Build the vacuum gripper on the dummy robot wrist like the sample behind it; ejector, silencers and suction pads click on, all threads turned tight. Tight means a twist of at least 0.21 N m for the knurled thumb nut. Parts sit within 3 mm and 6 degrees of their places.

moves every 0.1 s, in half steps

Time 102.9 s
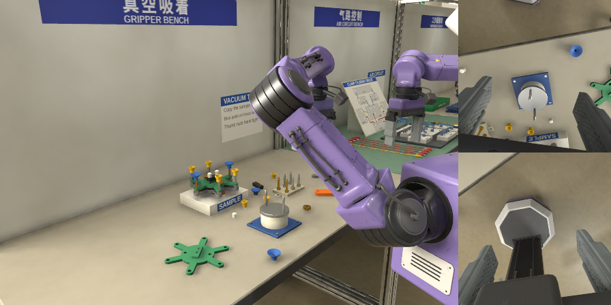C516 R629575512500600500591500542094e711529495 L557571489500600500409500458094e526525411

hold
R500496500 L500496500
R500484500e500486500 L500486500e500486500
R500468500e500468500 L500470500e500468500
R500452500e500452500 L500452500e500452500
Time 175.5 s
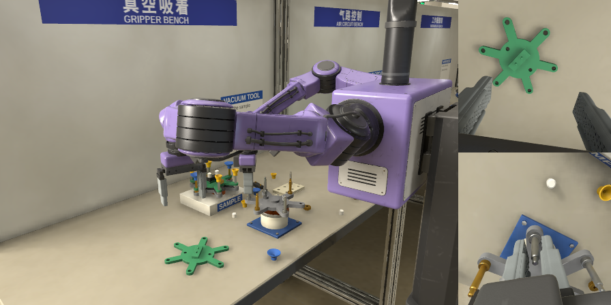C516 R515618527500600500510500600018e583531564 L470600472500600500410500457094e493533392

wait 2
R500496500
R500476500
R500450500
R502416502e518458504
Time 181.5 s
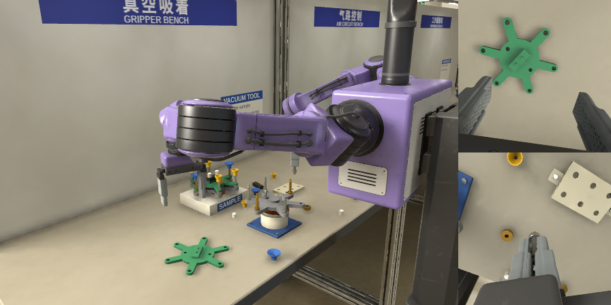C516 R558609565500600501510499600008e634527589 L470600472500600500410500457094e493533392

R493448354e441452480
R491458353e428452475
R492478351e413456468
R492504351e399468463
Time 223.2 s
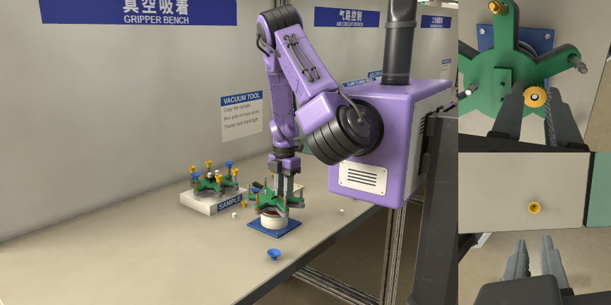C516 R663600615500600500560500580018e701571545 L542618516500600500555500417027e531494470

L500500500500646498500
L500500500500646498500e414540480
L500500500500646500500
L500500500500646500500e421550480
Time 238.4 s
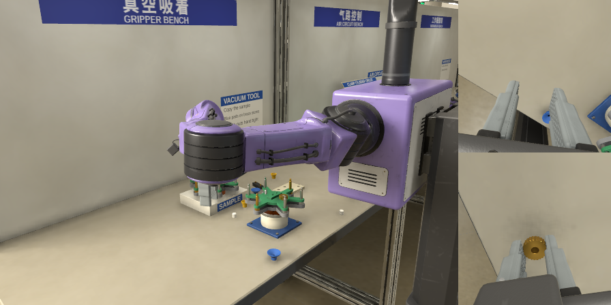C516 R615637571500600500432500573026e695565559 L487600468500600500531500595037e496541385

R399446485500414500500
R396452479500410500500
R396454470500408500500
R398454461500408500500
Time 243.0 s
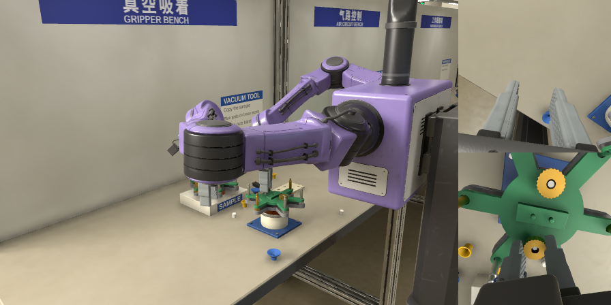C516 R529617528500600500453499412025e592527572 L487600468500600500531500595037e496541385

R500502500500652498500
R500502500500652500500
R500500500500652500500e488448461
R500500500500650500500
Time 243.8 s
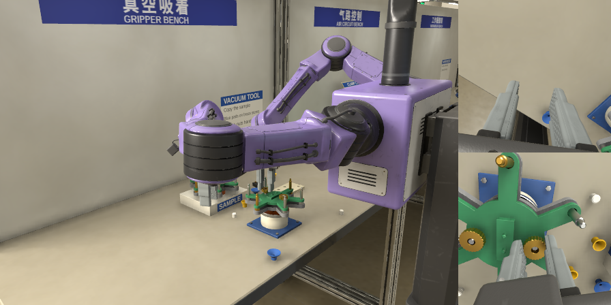C516 R529617528500600500416500554025e588511558 L487600468500600500531500595037e496541385

R500500500500652498500e487458436
R500500500500650498500
R500500500500650498500
R500500500500650500500
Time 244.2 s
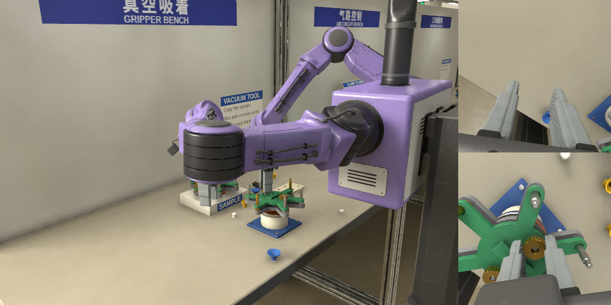C516 R529617528500600500474500596025e586504548 L487600468500600500531500595037e496541385

R500500500502644500511e489474432
R500500500502606500500
hold
R500500502500524500500
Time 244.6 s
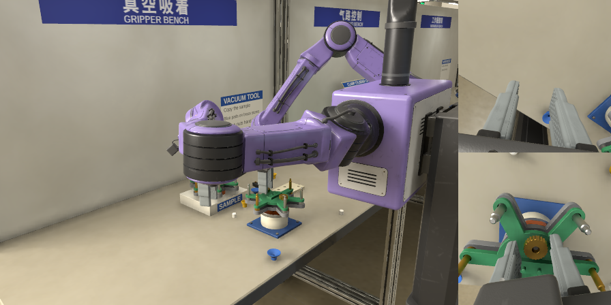C516 R529617528500600500544500590036e585501539 L487600468500600500531500595037e496541385

R500500502500500500500
R502500502500458500500
R502500500500414500500
R502500500500382500500
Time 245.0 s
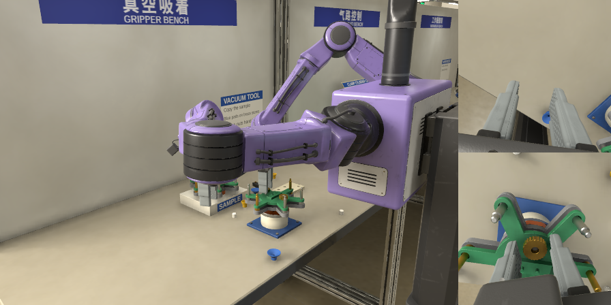C516 R529617528500600500533500594036e585501541 L487600468500600500531500595037e496541385

R500500500500366500500
R500500500500362500500
R500500500500360500500e512538570
R500500500500360500500
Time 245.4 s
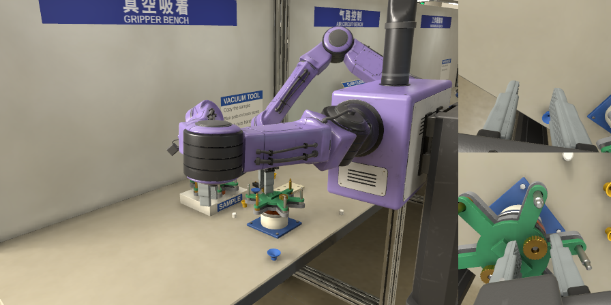C516 R529617528500600500469500595036e587505551 L487600468500600500531500595037e496541385

R500500500500360500500
R500500502500360500500
R500500500500360500500e513548556
R500500500500360500500
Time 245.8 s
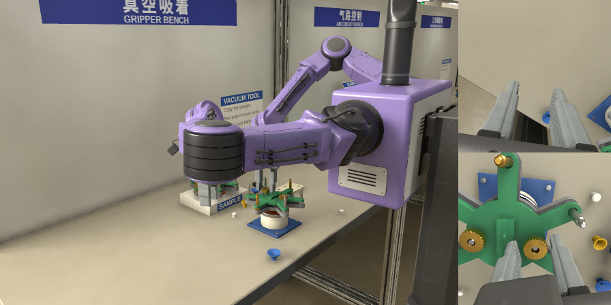C516 R529617528500600500407500538036e589513561 L487600468500600500531500595037e496541385

R500500500500360500500
R500500500500360500500e512552543
R500500500500360500500
R500500500500360500500
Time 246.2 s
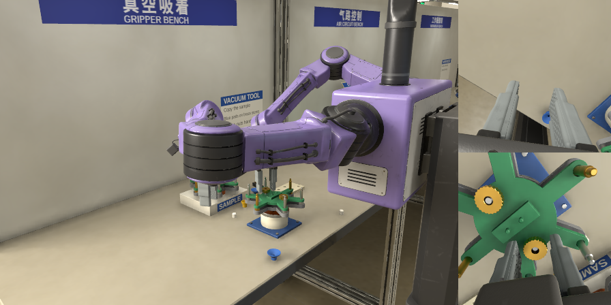C516 R529617528500600500407500462036e590521568 L487600468500600500531500595037e496541385

R500500502500360500500e510550531
R500500502500360500500
R500500500500360500500
R502500500500360500500e511550525
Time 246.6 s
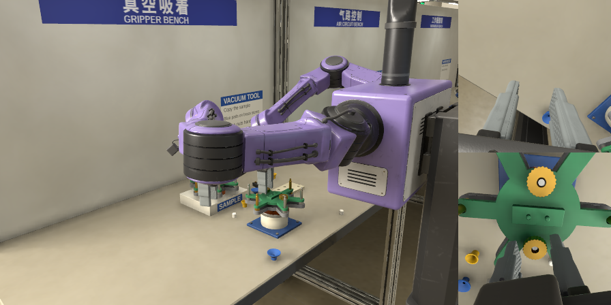C516 R529617528500600500460500408036e592528572 L487600468500600500531500595037e496541385

R502500500498360500500
R502500500498360500500
R500500500500358500500
R500500500500358500500e507546514
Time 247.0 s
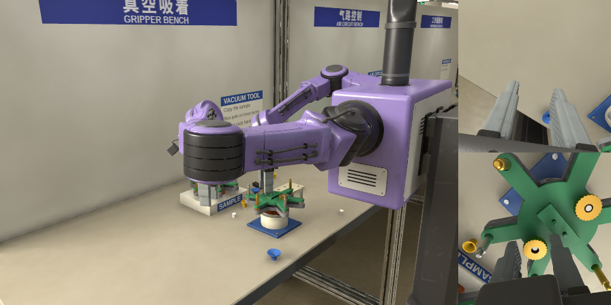C516 R529617528501600500535500406036e593535575 L487600468500600500531500595037e496541385

R500500500500366500500
R500502500500402500500
hold
hold
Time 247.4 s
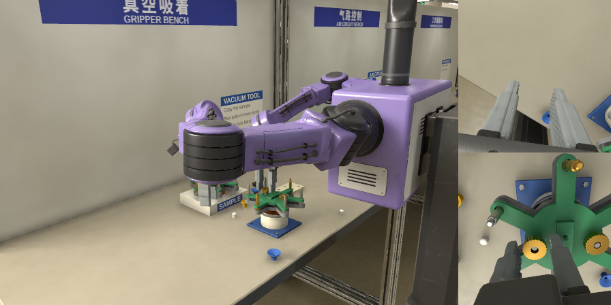C516 R529617528500600500580500441036e594541577 L487600468500600500531500595037e496541385

R500500500500494500486
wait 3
R500500500500500500494
hold
hold
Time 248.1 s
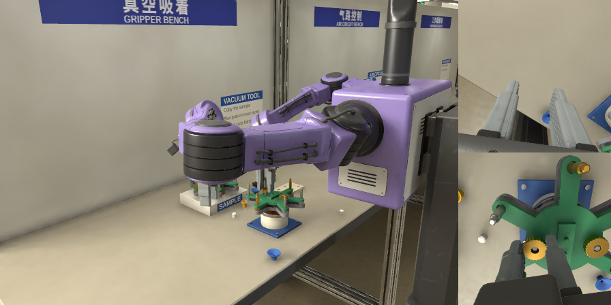C516 R529617528500600500584500445027e594541577 L487600468500600500531500595037e496541385

R500500500500544500500
R500500500500590500500e499472496
R500500500500628500500
R500500500500642500500e494460489
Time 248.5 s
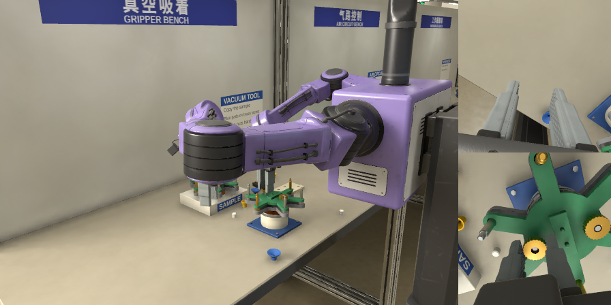C516 R529617528500600500550500414027e593538576 L487600468500600500531500595037e496541385

R500500500500646500500
R500500500500646500500e493458484
R500500500500648500500
R500500500500648500500e494454480
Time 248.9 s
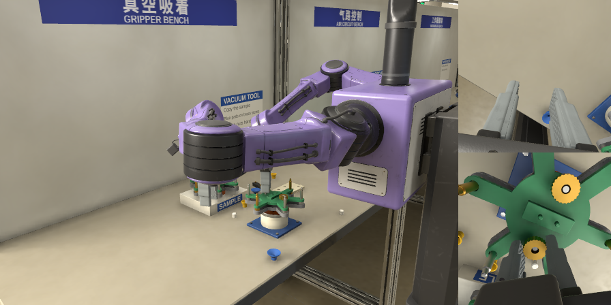C516 R529618528500600500473500404027e592531574 L487600468500600500531500595037e496541385

R500500500500648500500
R500500500500646500500
R500500500500646500500e490450469
R500500500500646500500
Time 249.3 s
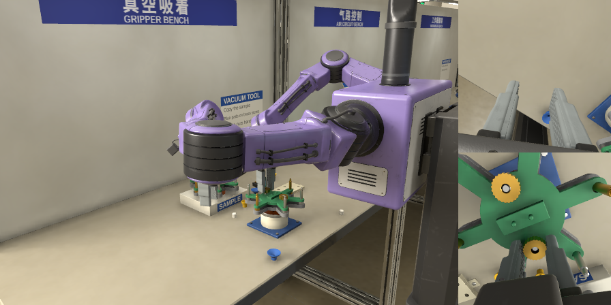C516 R529618528500600499412500453027e591523569 L487600468500600500531500595037e496541385

R500498500500648500500e489452463
R500498500500648500500
R500498500500648498500
R500498500500648498500e487450446
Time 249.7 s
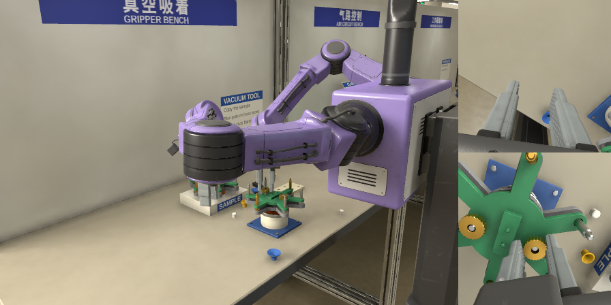C516 R529618528500600499405500532027e589515563 L487600468500600500531500595037e496541385

R500498500500648498500
R500498500502646498500e487456442
R500498500502646500500
R500498500500646500500
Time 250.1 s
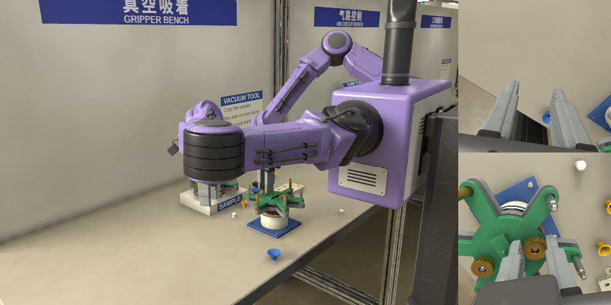C516 R529618528500600500448500586027e587507554 L487600468500600500531500595037e496541385

R500498500500648500500
R500498500500648500500
R500498500500648500500e490472429
R500498500502640500510
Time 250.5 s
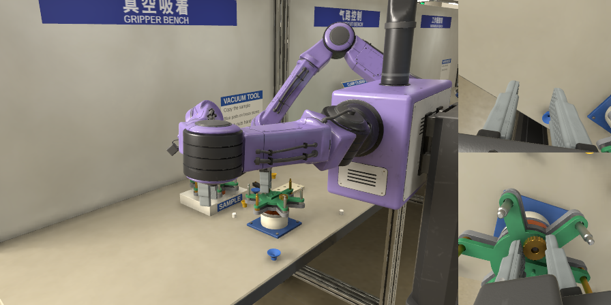C516 R529618528500600500527500596027e585502542 L487600468500600500531500595037e496541385

R500498500502602500509
hold
R500500500500522500500
R500500502500498500500
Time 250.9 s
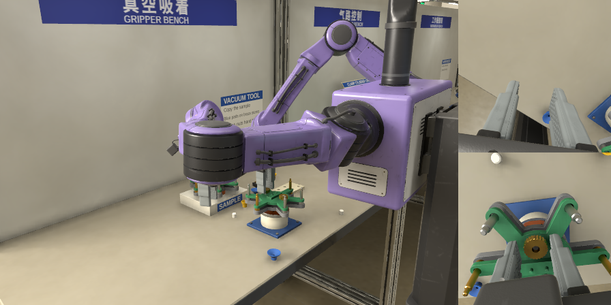C516 R529617528500600501566500575036e584500536 L487600468500600500531500595037e496541385

R500500502500456500500
R502500500500412500500
R502500500500378500500e509522567
R502500500500362500500
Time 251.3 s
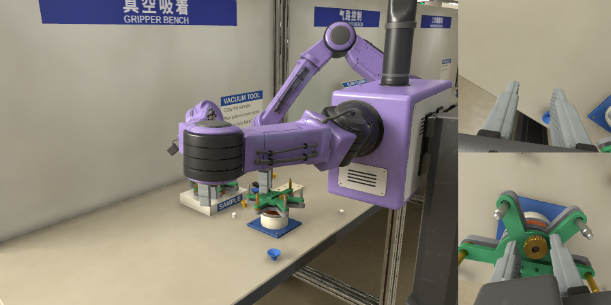C516 R529617528500600500526500597036e585501541 L487600468500600500531500595037e496541385

R500500502500356500500
R500500502500354500500
R500500500500354500500
R500500500500354500500e513544568
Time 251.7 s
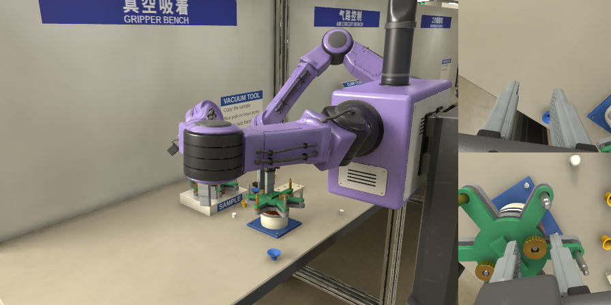C516 R529618528500600500458500591036e587506552 L487600468500600500531500595037e496541385

R500500500500354500500
R500500500500354500500
R500500502500356500500e511552553
R500500500500356500500
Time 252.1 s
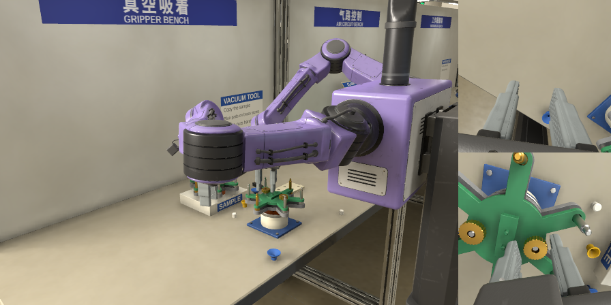C516 R529618528500600500403500523036e589514562 L487600468500600500531500595037e496541385

R500500500500356500500
R500500500500354500500e513554544
R500500500500354502500
R500500500500354502500
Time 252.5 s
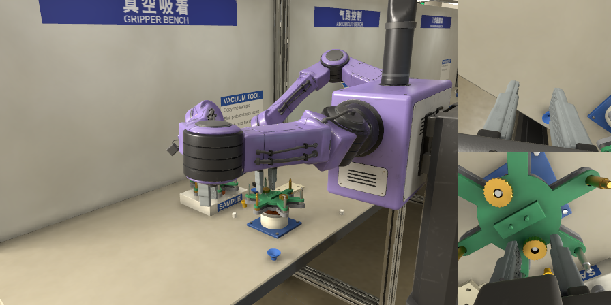C516 R529617528500600500416500446036e591522569 L487600468500600500531500595037e496541385

R500500502500354500500e510552531
R500500500500354500500
R500500500500354500500
R500502500500354500500e508550520
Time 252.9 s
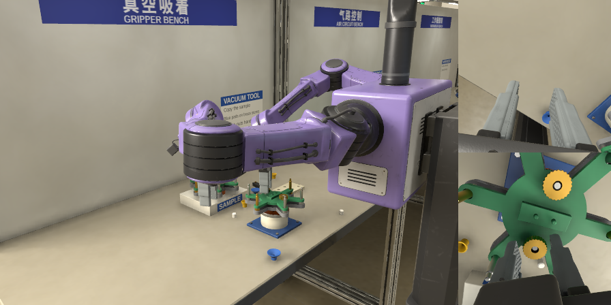C516 R529617528500600500480500402036e592530573 L487600468500600500531500595037e496541385

R500500500500354500500
R500500500500354500500
R500500500500354500500e507546514
R500500500500362500500
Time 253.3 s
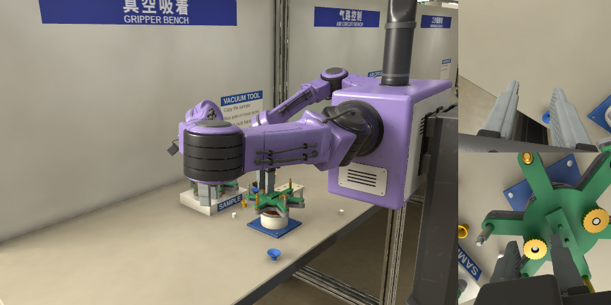C516 R529618528500600500557500418036e593537576 L487600468500600500531500595037e496541385

R502500500500400500500
R500500500500442500500
hold
R500500500500494500486
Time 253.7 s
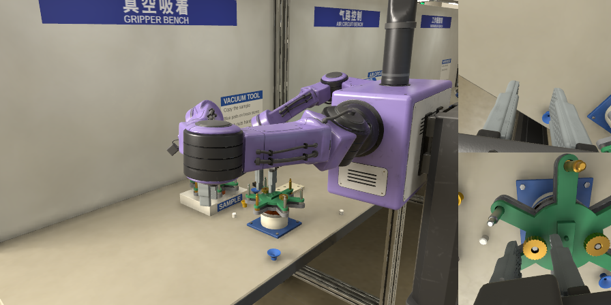C516 R529618528500600500582500442034e594541577 L487600468500600500531500595037e496541385

hold
hold
R500500500500500500500
R500500500500500500494
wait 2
R500500500500544500500e502490500
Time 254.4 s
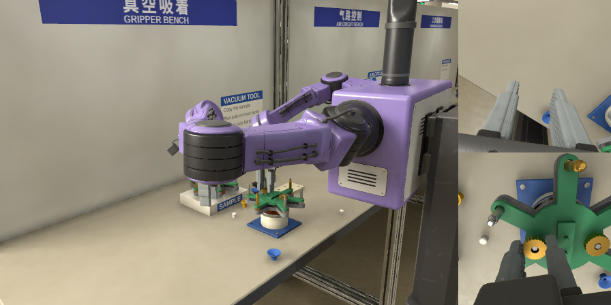C516 R529618528500600500582500442027e594541577 L487600468500600500531500595037e496541385

R500500500500590500500
R500500500500628500500e494466491
R500500500500642500500
R500500500500646500500e493460486
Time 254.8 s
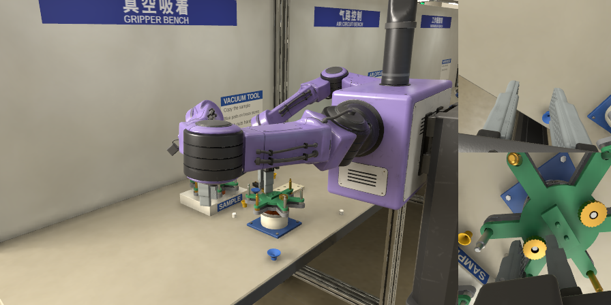C516 R529618528500600500529500404027e593536576 L487600468500600500531500595037e496541385

R500500500500646500500
R500500500500646500500
R500500500500648500500e494452480
R500500500500648500500
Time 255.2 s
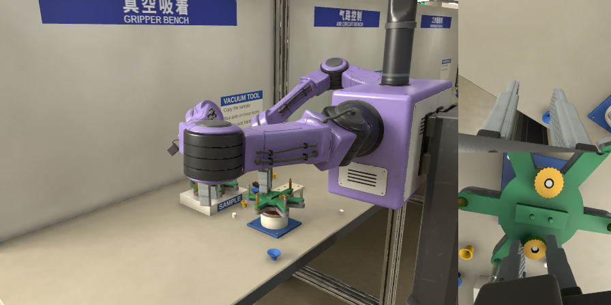C516 R529618528500600500451500413027e592529573 L487600468500600500531500595037e496541385

R500500500500648500500
R500500500500646500500e490452469
R500500500500646500500
R500500498500648500500
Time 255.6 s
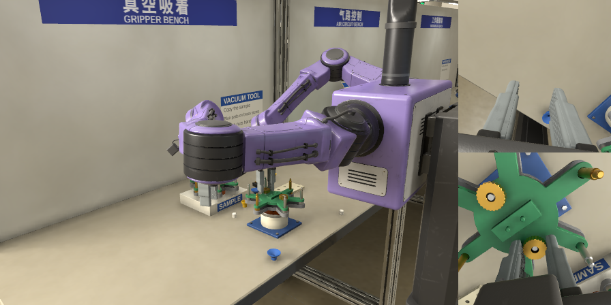C516 R529618529500600500403500475027e590521568 L487600468500600500531500595037e496541385

R500500498500648500500e488450459
R500500498500648500500
R500500500500646500500
R500500500500646500500e487454444
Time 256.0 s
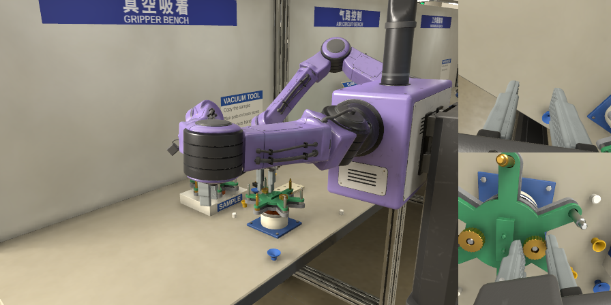C516 R529618528499600500415500553027e589513561 L487600468500600500531500595037e496541385

R500500500500646498500
R500500500500648498500
R500500500500648500500e487462434
R500500500500648500500
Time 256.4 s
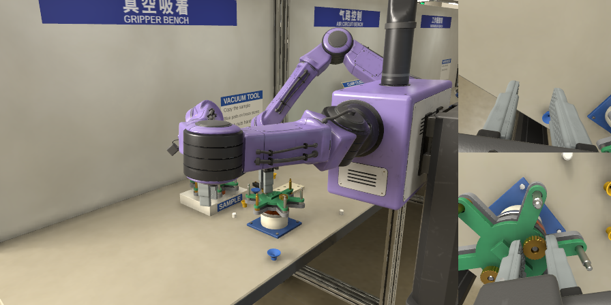C516 R529618528500600500480500598027e586506551 L487600468500600500531500595037e496541385

R500500500500646500500
R500500500500646500500
R500500500500640500510
R500500500500602500509
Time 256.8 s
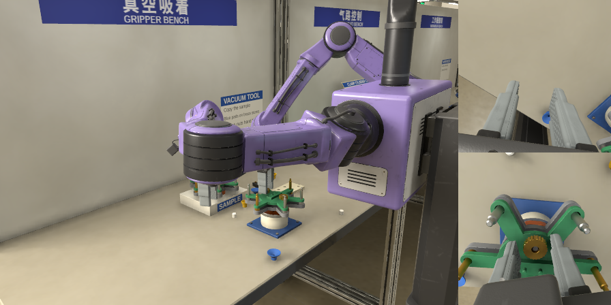C516 R529618528500600500556500583037e585501540 L487600468500600500531500595037e496541385

R500498502502558500500
hold
R500500502500500500500
R500500500500456500500e502508529
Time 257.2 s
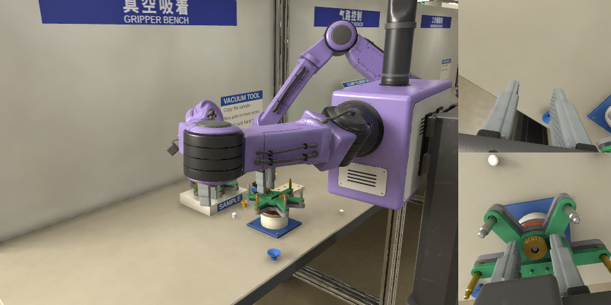C516 R529618528500600500567500574036e584500536 L487600468500600500531500595037e496541385

R500500500500412500500
R500500500500376500500
R500500500500360500500
R500500500500356500500
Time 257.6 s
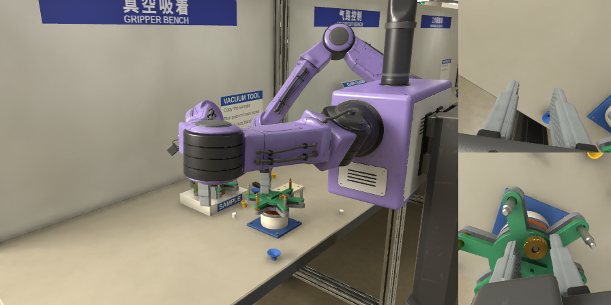C516 R529618528500600500510500600036e585502544 L487600468500600500531500595037e496541385

R500500500500356500500e512538572
R500500500500356500500
R500500502500354500500
R500500502500354500500
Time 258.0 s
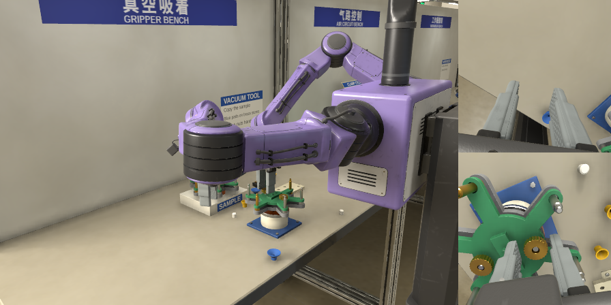C516 R529618528500600500435500576036e587508555 L487600468500600500531500595037e496541385

R500500502500354500500e512550560
R500500500500354500500
R500500500500356500500
R500500500500354500500e513552546
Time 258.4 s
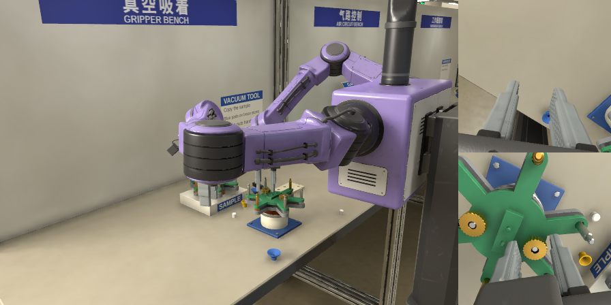C516 R529618528500600500400500507036e589516564 L487600468500600500531500595037e496541385

R500500500500354500500
R500500500500354502500
R500500500500354502500e513552535
R502500500500356500500
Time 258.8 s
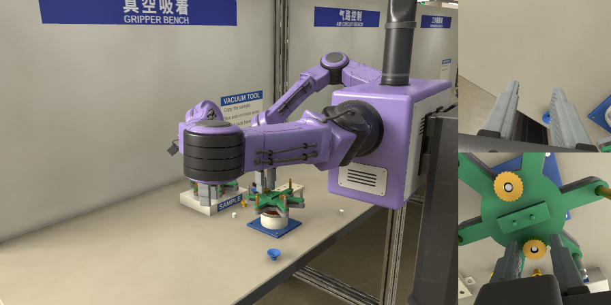C516 R529618528500600500426500433036e591524570 L487600468500600500531500595037e496541385

R502500500500354500500
R500500500500354500500e509552524
R500502500500354500500
R500502500500354500500
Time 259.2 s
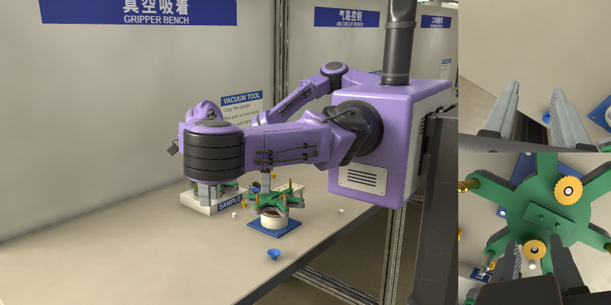C516 R529618528500600500497500400036e592532574 L487600468500600500531500595037e496541385

R500500500500354500500e509546516
R500500500500354500500
R500500500500362500500e508544512
R500500500500400500500
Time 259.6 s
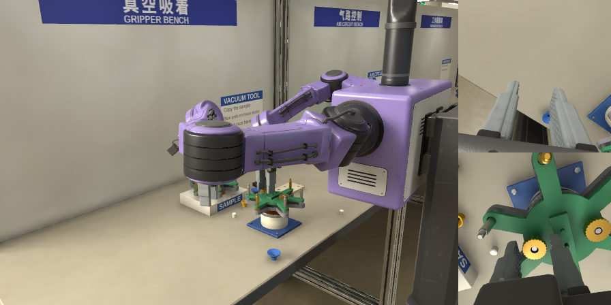C516 R529618528500600500568500427036e594539576 L487600468500600500531500595037e496541385

R500500500500442500500
R500500500
R502500500500494500486
hold
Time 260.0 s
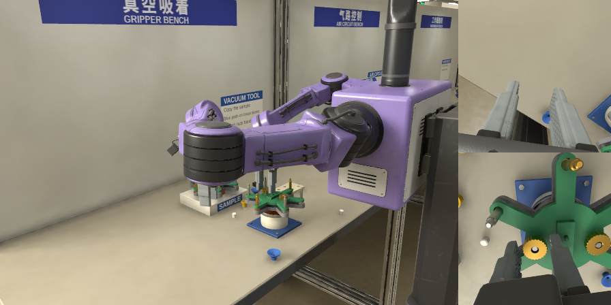C516 R529618528500600500580500439026e594541577 L487600468500600500531500595037e496542385

hold
hold
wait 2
R500500500500544500500
R500500500500588500500e497476495
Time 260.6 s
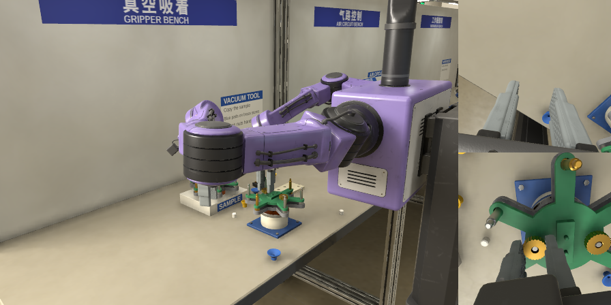C516 R529618528500600500577500436026e594541577 L487600468500600500531500595037e496542385

R500500500500626500500
R500500500500640500500e492462488
R500500500500646500500
R500500500500648500500e493456484
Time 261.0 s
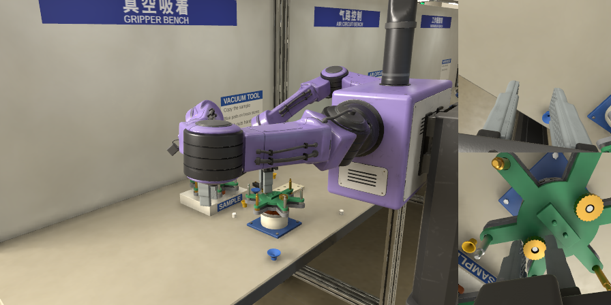C516 R529618528500600500526500403025e593535575 L487600468500600500531500595037e496541385

R500500500500648500500
R500500500500648500500e492454480
R500500500500648500500
R500500500500648500500
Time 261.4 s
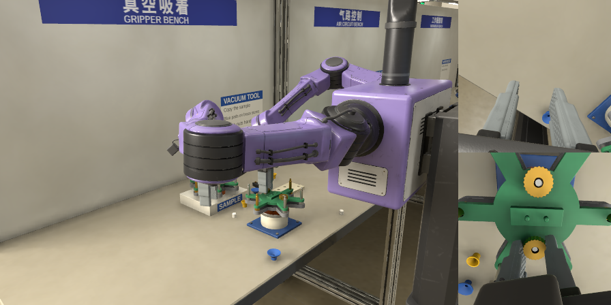C516 R529618528500600500448500415025e592527572 L487600468500600500531500595037e496541385

R500500500500646500500e490452469
R500500500500646500500
R500500500500646500500
R500500500500648500500e488450459
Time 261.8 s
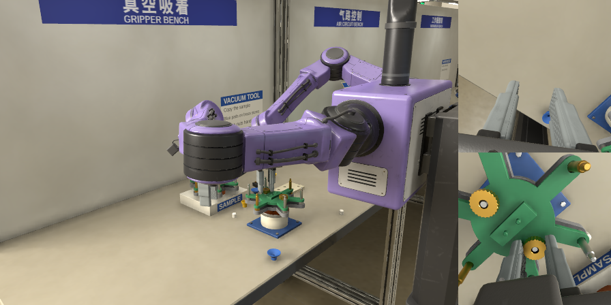C516 R529618528499600500401499488025e590519567 L487600468500600500531500595037e496541385

R500500500500648498500
R500500500500648498500
R500500500500648498500e487454444
R500500500500648500500
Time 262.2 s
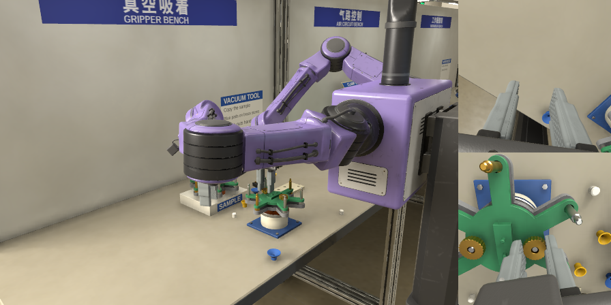C516 R529618528500600500423500564025e588511559 L487600468500600500531500595037e496541385

R500500500500646500500
R500500500500646500500
R500500500500646500500e487464434
R500498500500648500500
